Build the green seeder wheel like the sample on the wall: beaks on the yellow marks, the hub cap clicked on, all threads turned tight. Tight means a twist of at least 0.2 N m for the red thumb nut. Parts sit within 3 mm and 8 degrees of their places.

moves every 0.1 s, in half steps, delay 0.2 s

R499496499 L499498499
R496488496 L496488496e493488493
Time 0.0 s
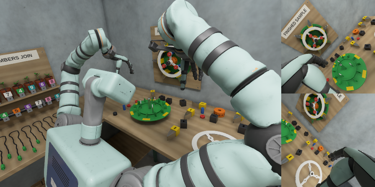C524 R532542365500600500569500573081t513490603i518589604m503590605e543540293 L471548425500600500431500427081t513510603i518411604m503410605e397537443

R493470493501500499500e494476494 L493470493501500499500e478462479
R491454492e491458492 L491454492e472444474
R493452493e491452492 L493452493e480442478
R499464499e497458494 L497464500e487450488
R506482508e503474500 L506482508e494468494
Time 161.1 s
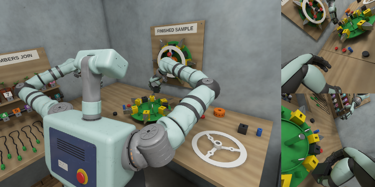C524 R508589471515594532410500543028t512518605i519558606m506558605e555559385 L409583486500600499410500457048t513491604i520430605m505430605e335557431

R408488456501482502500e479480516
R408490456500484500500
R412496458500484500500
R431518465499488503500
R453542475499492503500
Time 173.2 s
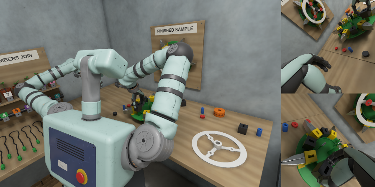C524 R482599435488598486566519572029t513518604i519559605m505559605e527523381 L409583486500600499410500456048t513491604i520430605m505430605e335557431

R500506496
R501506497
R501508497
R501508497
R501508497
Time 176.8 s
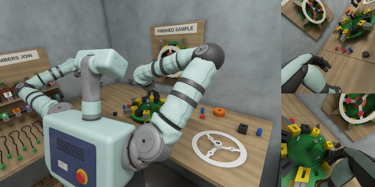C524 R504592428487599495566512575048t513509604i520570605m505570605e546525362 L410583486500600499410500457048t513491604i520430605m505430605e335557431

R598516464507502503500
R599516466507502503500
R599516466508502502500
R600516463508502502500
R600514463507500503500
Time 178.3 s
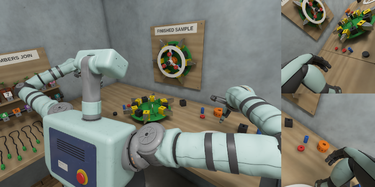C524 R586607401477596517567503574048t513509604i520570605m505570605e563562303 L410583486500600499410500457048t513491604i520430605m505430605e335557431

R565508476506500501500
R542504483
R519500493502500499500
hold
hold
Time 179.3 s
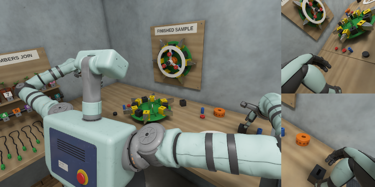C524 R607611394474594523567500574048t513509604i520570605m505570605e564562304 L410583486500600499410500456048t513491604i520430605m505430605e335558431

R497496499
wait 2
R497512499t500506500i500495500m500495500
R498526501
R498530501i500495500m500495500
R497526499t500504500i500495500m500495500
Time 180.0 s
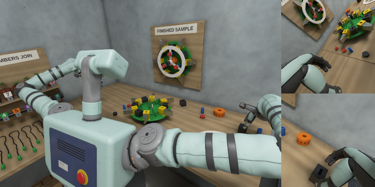C524 R607614395474594523567500574041t513513605i520566605m505566606e564562305 L410583486500600499410500456048t513491604i520430605m505430605e335558431

R499514498t500504500i500495500m500495500
R499502498499500498500t500504500i500495500m500494500
Rt500504500i500495500m500494500
Rt500504499i500498499m500498499
Rt501515496i500494498m500494497
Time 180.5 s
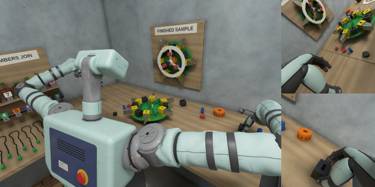C524 R607618395475594523567500574032t513516605i520560606m505560606e564562306 L410583486500600499410500457048t513491604i520430605m505430605e335558431

Rt502525493i499490497m500490496
Rt502527492i499487497m500488496
Rt502526492i498486497m499487496
Rm499486495
hold
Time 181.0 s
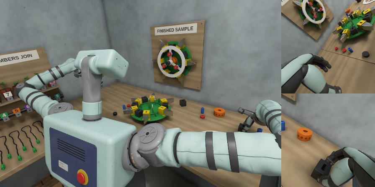C524 R607618395475594523567500574028t513518604i520559605m506560605e564562306 L410583486500600499410500457048t513491604i520430605m505430605e335558431

R499494498m500487495
R497478499
R492462503
R476458515
R460460530
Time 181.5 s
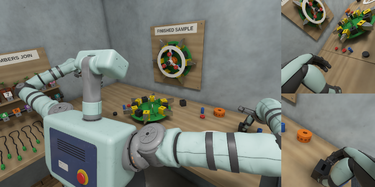C524 R607616395475594523567500574028t513518604i519559605m506559605e564562306 L410583486500600499410500457048t513491604i520430605m505430605e335558431

R440468547
R426474559
R419478563
R418478561
R418478561
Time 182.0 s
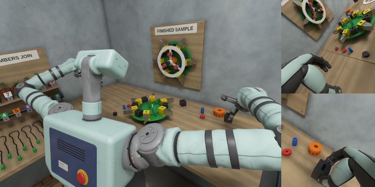C524 R592607407475594523568500574028t513518604i519559605m506559605e565560308 L410583486500600499410500456048t513491604i520430605m505430605e335558431

R419478563e511474555
R421480562e509470563
R421478562e505468568
R421480562
R421478562501502502500
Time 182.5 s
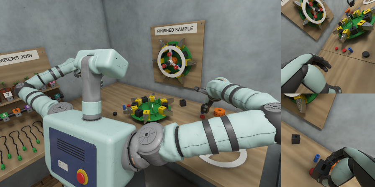C524 R570602425475594523567500574028t513518604i519559605m506559605e568555321 L410583486500600499410500456048t513491604i520430605m505430605e335557431

R421478562
R419478563
R420478560e478466585
R422478561e471466585
R421478562t503527491e466470585
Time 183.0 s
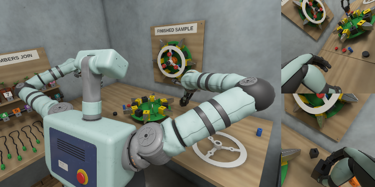C524 R546597444475594523568500573028t513518604i519559605m506559605e565544347 L409583486500600499410500456048t513491604i520430605m505430605e335557431

R421478562e461474584
R421478562e455478583
R423482558e450482579
R430494554
R441508544
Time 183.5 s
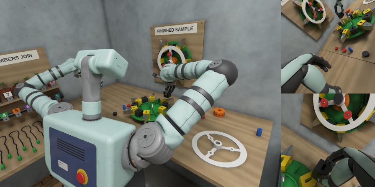C524 R526592460475594522568501573028t513518604i520559605m506559605e556538365 L409583486500600499410500456048t513491604i520430605m505430605e335557431

R467520526
R490526506
R501518497
hold
hold
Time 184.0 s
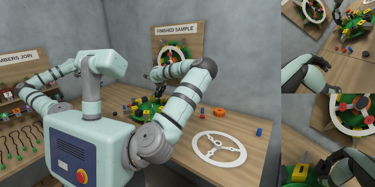C524 R515597469475594523568500573028t513518604i520559605m506559605e547537378 L409583486500600499410500456048t513491604i520430605m505430605e335557431

hold
hold
hold
R504498495
hold
R501496494
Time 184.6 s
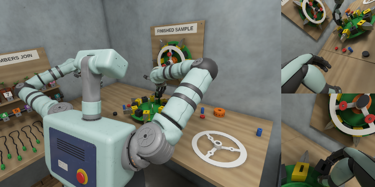C524 R515597469475594523568500573028t513518604i520559605m506559605e547538378 L409583486500600499410500456048t513491604i520430605m505430605e335557431

hold
R501496497
hold
R499502498503500501500
R498506497
R500508496504502502500
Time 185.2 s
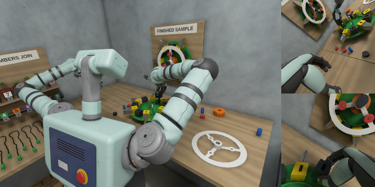C524 R516597469475594523568500573028t513518604i520559605m506559605e548538378 L409583486500600499410500456048t513491604i520430605m505430605e335557431

R501508497
R501508497
R501508497501500502500
R501508497
R501506497
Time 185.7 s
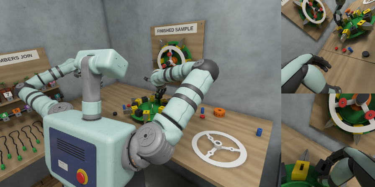C524 R516600469474593525569499573028t513518604i520559605m506559605e548539378 L409583486500600499410500457048t513491604i520430605m505430605e335557431

R501506497
R501508497
R500508496
R500508496
R501508497
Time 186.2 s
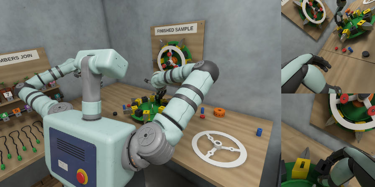C524 R516603469474593526569499573028t513518604i520559605m506559605e549541379 L409583486500600499410500457048t513491604i520430605m505430605e335557431

R501508497
R501506497
R501506497t503522494i499489497m499490497
R501504497t501508498i500496499m499496499
R501502497t500499500i500501500m500501500
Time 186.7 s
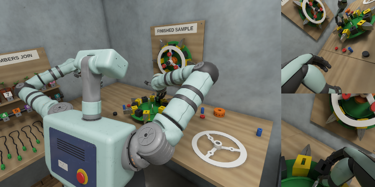C524 R515606469474593526569499573028t513518604i520559605m506559605e549542380 L409583486500600499410500456048t513491604i520430605m505430605e335557431

Ri500501500
Rt500499500i500502500m501502500
Rt500498500i500502500m500502500
Rt500495500i500505500m500505500
Rt500495500i500506500m500506500
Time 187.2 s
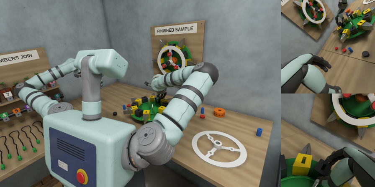C524 R515607469474593526569499573033t513516605i520561606m506561605e549542380 L409583486500600499410500456048t513491604i520430605m505430605e335557431

Ri500504500m500504500
R502494496t500499500
R502480496
R502464496502498499500t500499500i500502500m500502500
R507456496501494497500t500497500i500503500m500503500
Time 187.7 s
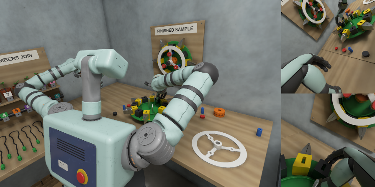C524 R516607469474593526569499573043t513511604i520567606m506567606e549542380 L409583486500600499410500457048t513491604i520430605m505430605e335557431

R513454494501488497500
R526468493502478496500
R537486491503470493500e530516472
R541498491505468492500e532524473
R541500491505466492500e532528473
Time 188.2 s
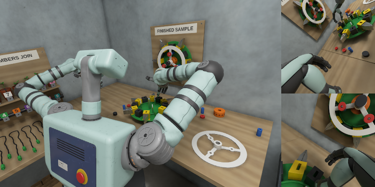C524 R520597468473593523559497581049t513509604i520570606m506570606e554541373 L409583486500600499410500457048t513491604i520430605m505430605e335557431

R543498489505464492500e531530474
R543498489506464494500e528528473
R541498491507466493500e525532480
R541500491507466493500e526540481
R543500489507464493500e524542485
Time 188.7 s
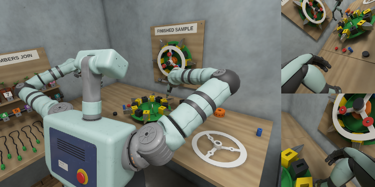C524 R530598466473594519532490594049t513508604i520570606m506570606e561547366 L409583486500600499410500456048t513491604i520430605m505430605e335557431

R543500489508464495500e520540487
R547508496508466495500e518554498
R553518505508468495500e515562512
R555536520505476497500e505560527
R551550532504486500500e496556543
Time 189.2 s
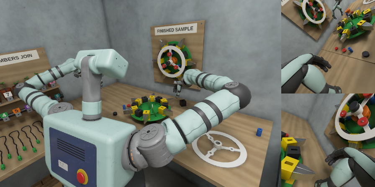C524 R542599465472595517499482598049t513508604i520570606m506570606e567558361 L409583486500600499410500457048t513491604i520430605m505430605e335557431

R536548531
R524530523
R511514510501500497500
hold
hold
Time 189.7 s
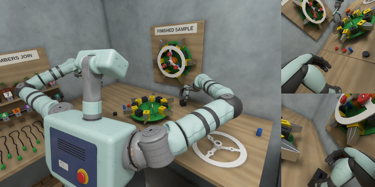C524 R554610472471594516487479597049t513508604i520570606m506570606e567571369 L410583486500600499410500457048t513491604i520430605m505430605e335557431

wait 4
R498496497
hold
hold
R499514498t500503500i500498500m500497500
R498530501t500506500i500496500m500495500
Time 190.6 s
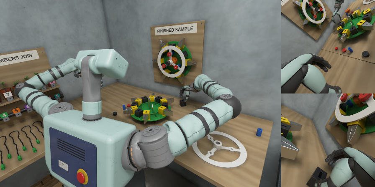C524 R555611472472594516487479597049t513508604i520570606m506570606e567571370 L409583486500600499410500457048t513491604i520430605m505430605e335557431

R500534500i500496500m500495500
R499530498t500505500i500495500m500494500
R498516497t500504500i500495500m500494500
Rt500504500i500494500m500494500
Rt500504500i500494500m500494500
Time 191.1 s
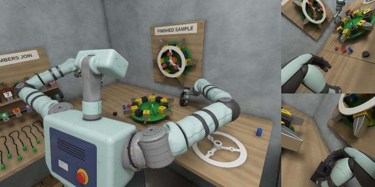C524 R554619473472595516487479597037t513514605i520564606m506563606e567576370 L409583486500600499410500457048t513491604i520430605m505430605e335557431

Rt500499500i500494500m500499500
Rt500506499i500497499m500497499
Rt501517496i499494498m499493497
Rt502527492i499490497m499488495
Rt502528492i499488497m499487495
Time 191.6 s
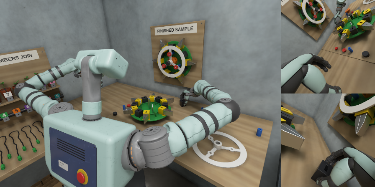C524 R554619473472594516487479597031t513515605i520559606m506559606e567576370 L409583486500600499410500456048t513491604i520430605m505430605e335557431

Rt502527491i499486496m500486495
hold
R501494497
R500480496
R496460493
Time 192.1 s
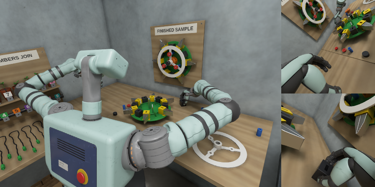C524 R554619473472595516487479597029t513518604i521559605m506559605e567576370 L409583486500600499410500457048t513491604i520430605m505430605e335557431

R490436488
R484418482500498500500
R476412473e499452484
R466420465e500448474
R447442450500496500500
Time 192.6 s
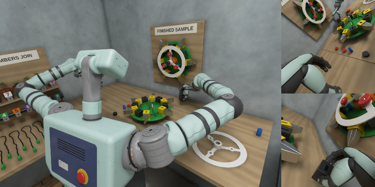C524 R552604470472595516486479597028t513518604i521559605m506559605e567566366 L409583486500600499410500456048t513491604i520430605m505430605e335557431

R435464437498494501500
R427482433499494503500
R423496430501492502500t504527492m498486495
R420502430500492500500
R420502430498492501500e501482464
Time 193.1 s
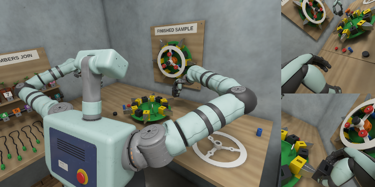C524 R537593457471594516483479596028t513518604i521559605m506559605e569558356 L409583486500600499410500457048t513491604i520430605m505430605e335557431

R420500430498492501500e498482471
R421502431498492501500e498486475
R425504434498492501500e497488481
R433504438498492501500
R456516459
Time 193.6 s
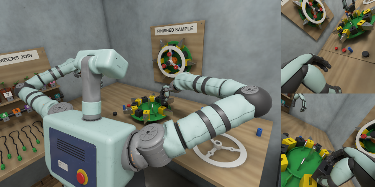C524 R516594438470594514477479595029t514517605i521559605m505558605e569554345 L409583486500600499410500457048t513491604i520430605m505430605e335557431

R478522481t501528490
R490516492
hold
hold
hold
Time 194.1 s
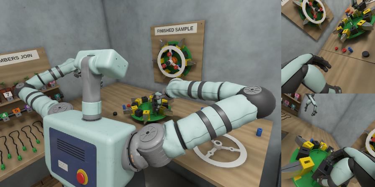C524 R506598429469594512474480594028t514517604i521559605m505558605e569553343 L409583486500600499410500457048t513491604i520430605m505430605e335557431

R499500498500498500500
R498504501497496499500
R499506503493494497500
R499508503493494497500
R499508498496496498500
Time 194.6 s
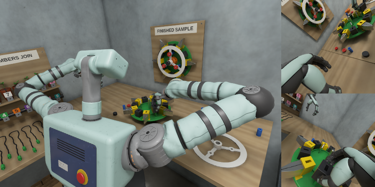C524 R505599430470595509471482594028t514517604i521559605m505558605e569553345 L409583486500600499410500456048t513491604i520430605m505430605e335557431

R499506498
R501506497
R501508497
R501508497
R501508497
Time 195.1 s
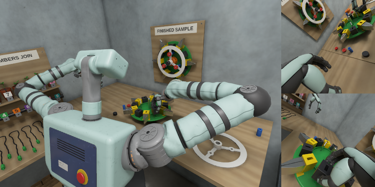C524 R505602430471595506469484594028t514517604i521559605m505558605e569554346 L409583486500600499410500457048t513491604i520430605m505430605e335557431

R499508498
R499508498t501527491i498486496m500487495
R501508497
R501506497
R499506498
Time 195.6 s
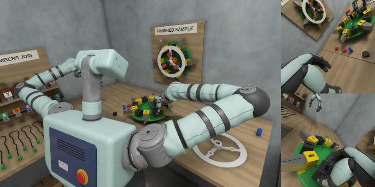C524 R505605430471595506469484594028t513517604i520559605m505558605e569555347 L409583486500600499410500457048t513491604i520430605m505430605e335557431

R498508497
R500508496t501516497i499493499m500493498
Rt500501500i500499500m500499500
R499500498t500499500i500501500m500501500
Rt500499500i500501500m500501500
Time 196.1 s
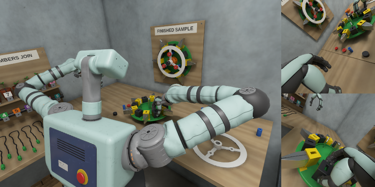C524 R505607430471595507469484594029t513517604i520559605m506559605e570556347 L409583486500600499410500456048t513491604i520430605m505430605e335557431

Rt500499500i500502500m500502500
Rt500498500i500503500m500502500
Rt500494500i500507500m500507500
Rt500496500i500505500
R501496497t500498500
hold
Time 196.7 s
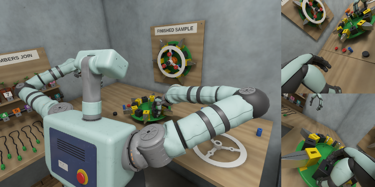C524 R505608430471595506469484594038t513513605i521564605m506563606e570556348 L409583486500600499410500457048t513491604i520430605m505430605e335557431

R501488497t500501500
R501470497
R513454499499502498500t500496500i499505500m499504500
R536444501498504497500t500490500i499511500m499510500
R562452501498508494500t500486500i500514500m500514500
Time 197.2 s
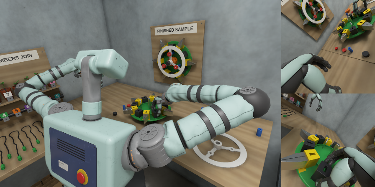C524 R505605430471595506469484594043t513511605i521567605m506567606e569555347 L409583486500600499410500457048t513491604i520430605m505430605e335557431

R587480502499512491500
R602504504499512491500
R605514505496512490500e504510476
R604516503496514490500e501504483
R602516504498514489500
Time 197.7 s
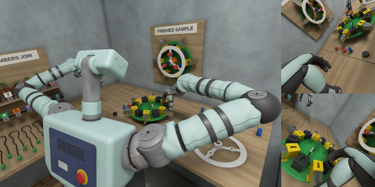C524 R524597431477597507476487596072t513497605i520581606m506582606e570555338 L409583486500600499410500457048t513491604i520430605m505430605e335557431

R602518504497514488500
R602518504495514489500
R603516506496514490500
R603516506496514490500
R602518504495514489500
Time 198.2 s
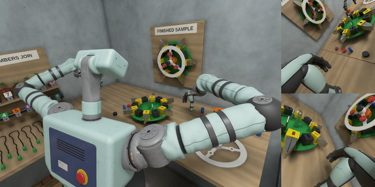C524 R553603433486599506488493599073t513496605i520582606m506582606e571557334 L409583486500600499410500456048t513491604i520430605m505430605e335557431

R602516504495514489500
R600516505495512489500
R596516506496512490500e501506535
R581512505496512490500e501506535
R559506503497508492500
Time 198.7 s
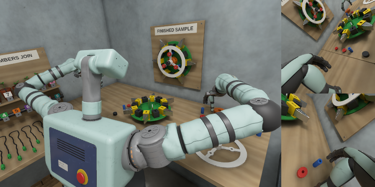C524 R585609435496600502500498600073t513496605i520582606m506582606e572561340 L410583486500600499410500456048t513491604i520430605m505430605e335557431

R534502502500504496500
R513500501
R502498499499502498500
hold
hold
